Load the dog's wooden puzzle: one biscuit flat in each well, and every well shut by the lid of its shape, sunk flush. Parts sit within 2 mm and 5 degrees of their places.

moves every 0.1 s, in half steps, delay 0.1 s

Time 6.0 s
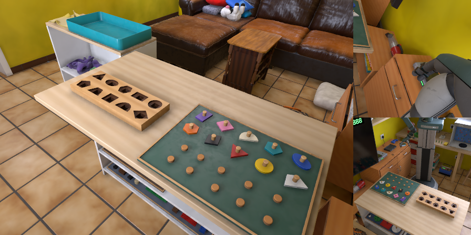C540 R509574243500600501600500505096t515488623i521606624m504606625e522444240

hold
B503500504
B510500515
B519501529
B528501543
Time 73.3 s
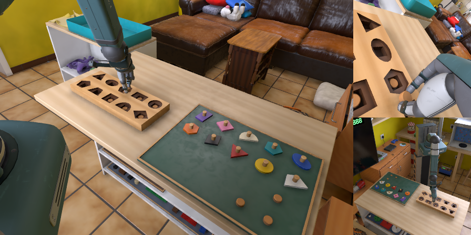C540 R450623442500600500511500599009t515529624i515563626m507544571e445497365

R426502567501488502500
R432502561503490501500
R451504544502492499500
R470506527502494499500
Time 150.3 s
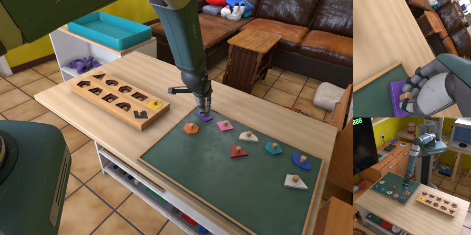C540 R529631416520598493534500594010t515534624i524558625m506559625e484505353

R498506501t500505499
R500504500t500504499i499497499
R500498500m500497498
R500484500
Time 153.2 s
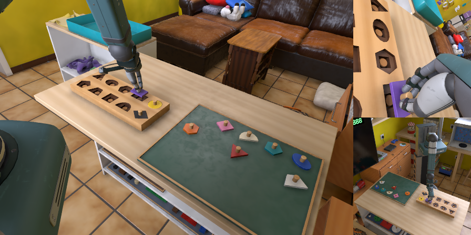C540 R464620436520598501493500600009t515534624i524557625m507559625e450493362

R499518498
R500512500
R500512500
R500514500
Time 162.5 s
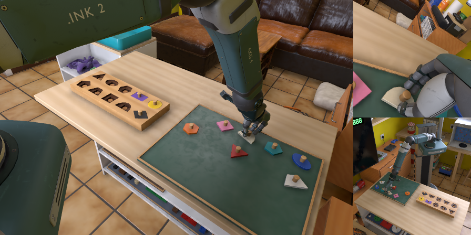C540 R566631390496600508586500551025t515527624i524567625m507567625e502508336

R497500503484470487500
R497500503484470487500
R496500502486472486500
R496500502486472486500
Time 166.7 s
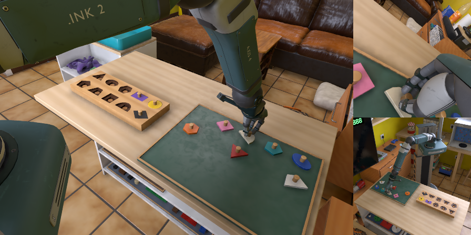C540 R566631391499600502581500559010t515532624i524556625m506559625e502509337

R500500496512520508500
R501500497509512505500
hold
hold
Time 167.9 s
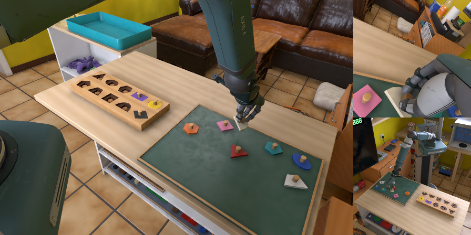C540 R555617393494599512586500550009t515533624i524556625m506558625e496494336

R395500528500482500500
R397500528498482501500
R397500529498482501500i500499499
R396500530498480501500
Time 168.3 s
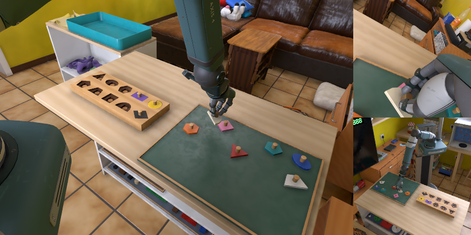C540 R533616399493599510579499561009t515533624i523555625m506558625e487488341

R396500530500480500500
R395500528500480500500
R393500529500480500500
R394500531500478500500
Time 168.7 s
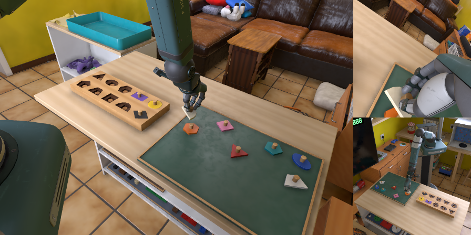C540 R514617403492599509570499571009t515533624i524555625m506558625e478485347

R393500529498478501500
R395500528498478501500
R395500528500478500500
R393500529500476500500
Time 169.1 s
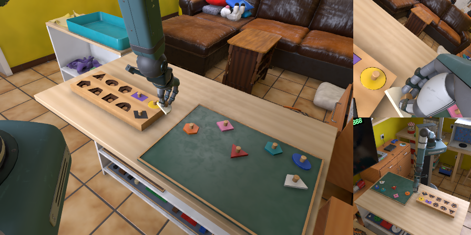C540 R489616410491599507556500583009t515533624i524555625m506558625e467483352

R393500529500476500500
R395500528500478500500
R400504526500480500500
R410508524500482500500
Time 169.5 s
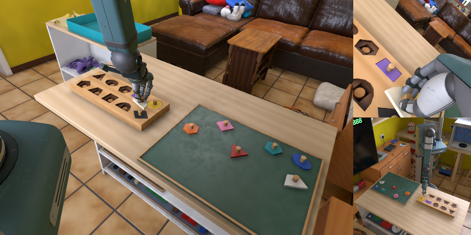C540 R467617416490599505541500591009t515533624i524555625m506558625e456482356

R436512518500486500500
R461514510500492500500
R480512504
R492508501
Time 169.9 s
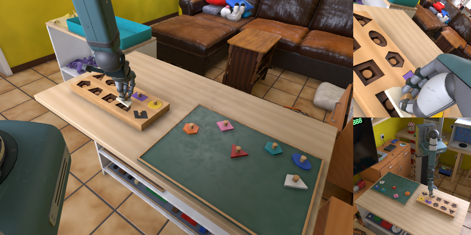C540 R454619419490599503531500595009t515533624i524555625m506558625e448485359

hold
hold
R500500500500500500500
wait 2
R498506501500498500500
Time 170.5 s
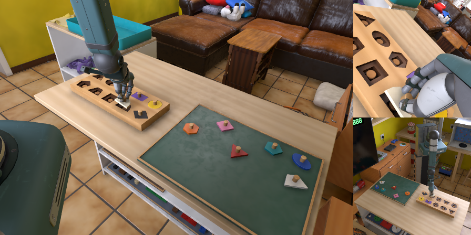C540 R453620420489599504530500595009t515533624i524555625m506558625e448486359

R498512501499496498500
R498512501
R500510500
R500512500
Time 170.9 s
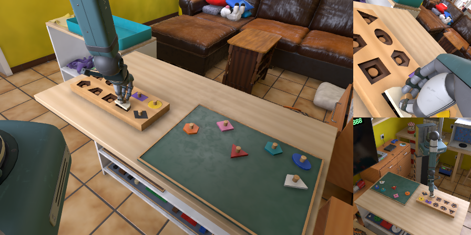C540 R452622420490599503529500596009t515533624i524555625m506558625e448487360

R500518500
R498522501
R496520502
hold
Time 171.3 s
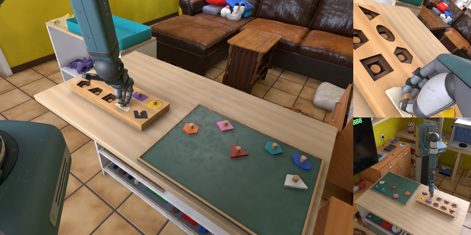C540 R452626420490599503529500596009t515533624i524555625m506558625e448490362

R500504500
R500502500
hold
Rt499503499i500500501
Rt500501500i500500501m500499500
Rt500499500i500501500m500501500
Rt500497500i500503499m500503500
Rt500495500i500507500m500505500
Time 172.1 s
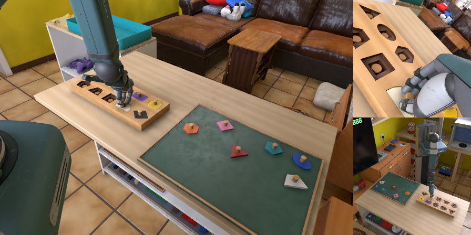C540 R452627420490599503529500596010t515532624i524556625m506558625e448492362

Ri500505500
Rt500498500i500506500m500505500
Ri500504500
R500496500
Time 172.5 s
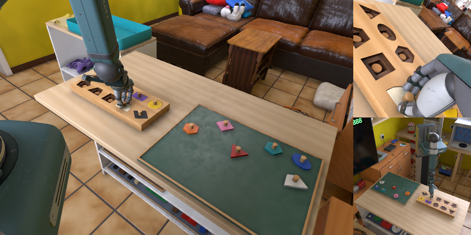C540 R452627420490599503529500596020t515528624i524562625m506564625e448492362

R500478500
R504462498i500501500
R527458491498502496500
R554464480498504494500
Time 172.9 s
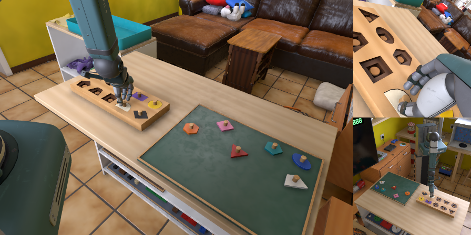C540 R452624420490599503529500596022t515528624i524565625m506566625e448488361

R579480472497506493500
R597494467495506489500
R605500465495506489500
R606500463495508489500
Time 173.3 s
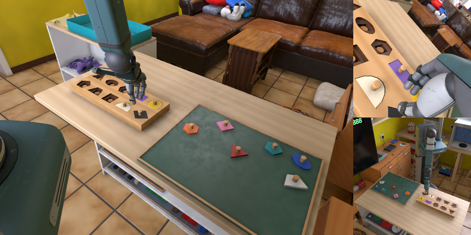C540 R465618415495600502532500595022t515528624i524565625m506566625e456483356

R606500463495508489500
R608500462495506489500
R608500462495506489500
R608502462495508489500
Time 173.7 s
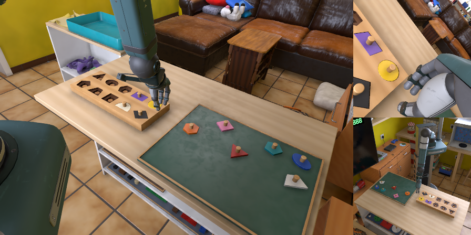C540 R487618408503600498537500593023t515528624i524565625m506566625e467483352

R599510463495506489500
R588520468496506491500
R561526479497504493500
R533526486
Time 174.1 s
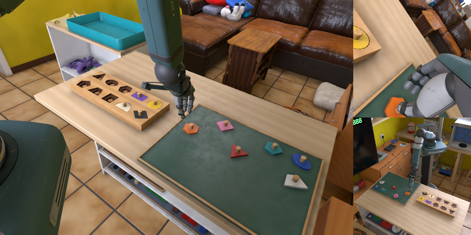C540 R509620400511599495541500591023t515528624i524565625m506566625e478486347

R512518493
R505510496
hold
hold
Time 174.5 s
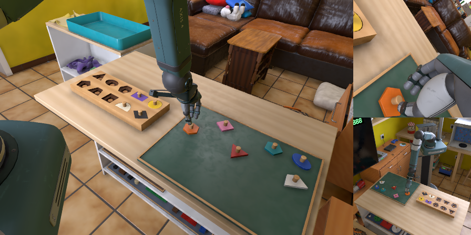C540 R515624398513599493543501590023t515528624i524565625m506566625e481490348

hold
R500512500
R500526500502502499500
R500528500
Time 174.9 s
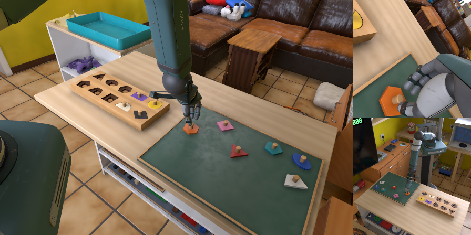C540 R515626397513599494543500590023t515528624i524565625m506566625e481490348

R500522500t500504500i500497500m500495500
R500514500500500500500
R500508500i500496500m500495500
Rt500503500i500496500m500495500
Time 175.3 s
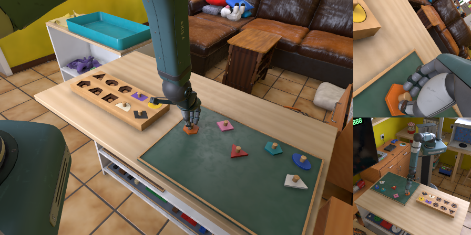C540 R515631397513599494543500590016t515531624i524563625m506562625e482495349

Rt500503500m500495500
Rt500503500i500496500m500495500
Rt500499500i500496500m500500499
Ri500496500m500501499
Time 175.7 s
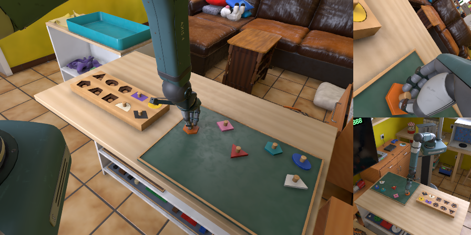C540 R515631397513599494543500590010t515533624i524559625m506557626e483495350

Rt500502499i500501500m500498499
R500500500501502502500
R500500500503512507500
R502500499508522514500t500503500i499500500
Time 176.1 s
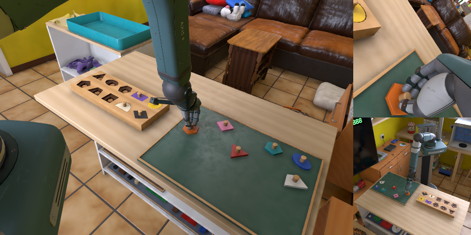C540 R515631397512599495545500589011t515532624i524559625m506557625e483495350

R504500498509528516500
R503500497511530517500
R503500497513528516500
R503500497512526512500
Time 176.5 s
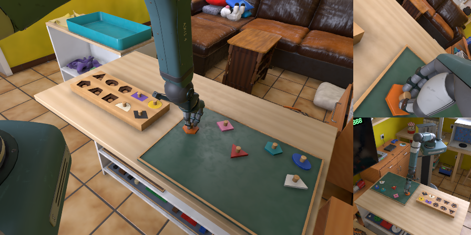C540 R515631397499600501562500578010t515533624i523560626m506557625e483495349

R502500499508518510500
R502500499505512507500
hold
hold
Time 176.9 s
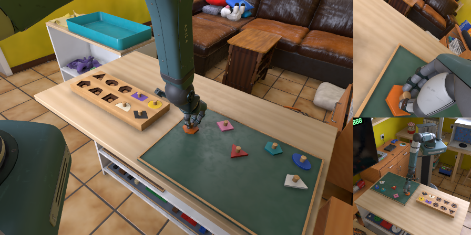C540 R516631397493599507571500570010t515533624i523560626m506557625e484495348

hold
R500486500t500504499i500498499m500498499
R498470501
R492446506500498500500
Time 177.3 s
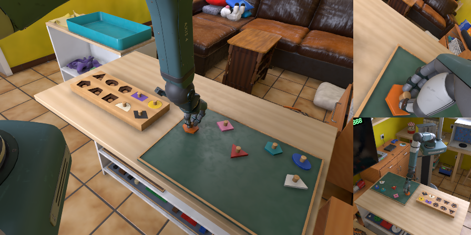C540 R516629397493599507571500570010t515533624i524559625m506556625e484494348

R478434515500494500500
R454446534499486498500
R429470553497480499500t500504499i500498500m500498500
R416488563497476499500
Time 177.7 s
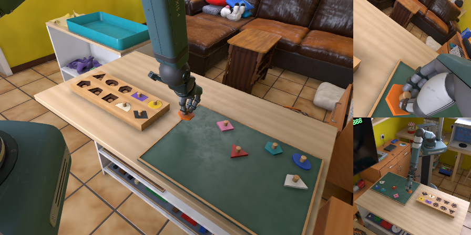C540 R509617402493600507566500575009t515533624i524559625m506556625e478485346

R413496566499476498500
R411500567499476498500
R409500568499476498500
R409500568499476498500
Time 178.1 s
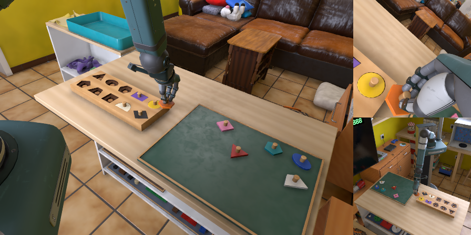C540 R491617416493600504551500586009t515533624i524559626m507556625e468485352

R408500566500476500500
R408500566500478500500
R408500566500478500500
R408498566499478498500
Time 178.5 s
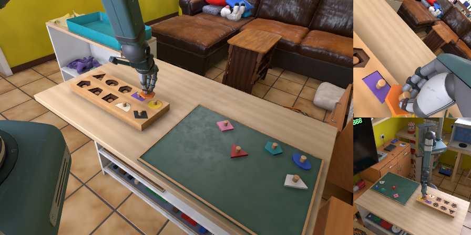C540 R474617429494600502538500593009t515533624i524559626m507556625e458488358

R410500565499478498500
R415502561502482499500
R424508553502484499500
R444512538500488500500
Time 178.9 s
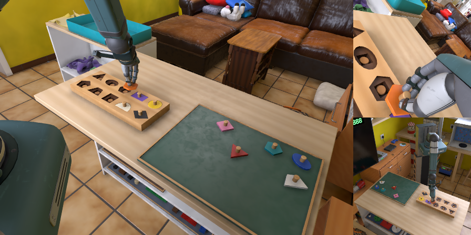C540 R456617442495600501523500597009t515534624i524559626m507556625e448493363

R466514523500494500500
R485512511
R495508504
Rm500497499
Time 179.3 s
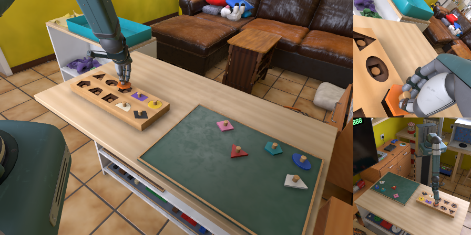C540 R448620448495600501517500599009t515534624i524559626m507556625e444497365

hold
hold
R504508498501502502500
R506516500502506504500
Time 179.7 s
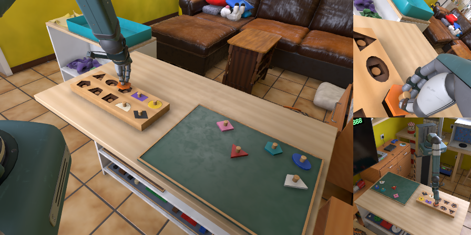C540 R448620448495600501517500599009t515533624i524559626m507555625e444498365

R504516500
R503510501
R500512500
R500516500
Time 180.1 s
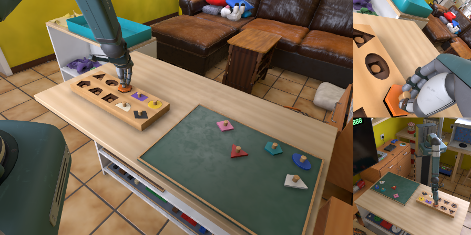C540 R448623448493600502520500598009t515533624i524559626m507555625e444500366

R500518500
R500516500
hold
R499504498
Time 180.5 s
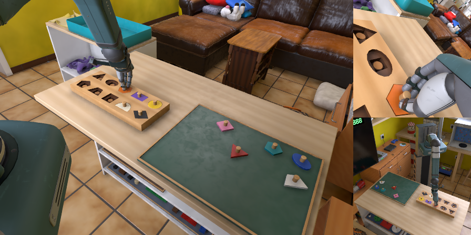C540 R448627448493600502520500598008t515533624i524559626m507554625e444503367

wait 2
Rt501503499m500499499
Rt500501500i500499500m500500499
Rt500499500i500501500m500501500
Rt500496500i500503500m500503500
Rt500495500i500505500m500506501
Rt500494500i500506500m500512501
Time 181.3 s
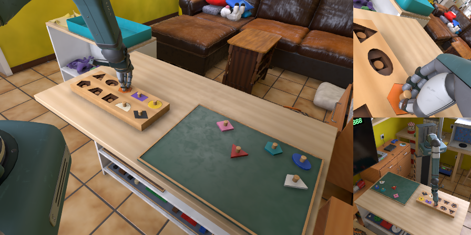C540 R448627448493600502520500598010t515533624i524560626m507555625e444503367

Rt500497500m500509500
Rt500499500i500502500m500505500
R500496500
R500480500
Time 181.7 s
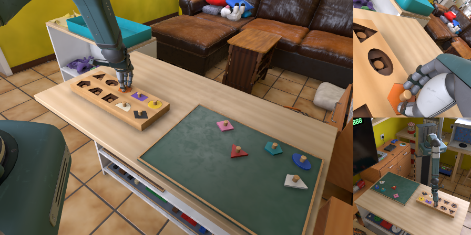C540 R448627448493600502520500598024t515528624i524566626m507566625e444503367

R504462498
R524458490500504500500
R547464478499508498500
R571478468499510498500
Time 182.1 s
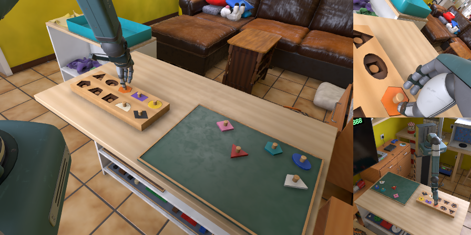C540 R450621447493600502521500598023t515528624i524566626m507566625e445498365

R588492461498512496500
R596500456498514496500
R598500455498514496500
R598500455498514496500
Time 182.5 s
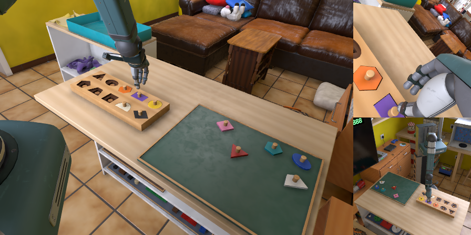C540 R467618439495600502529499596023t515528624i524566626m507566625e454493362

R599500457498514496500
R600500454498514496500
R600500454498514496500
R598500455497514497500
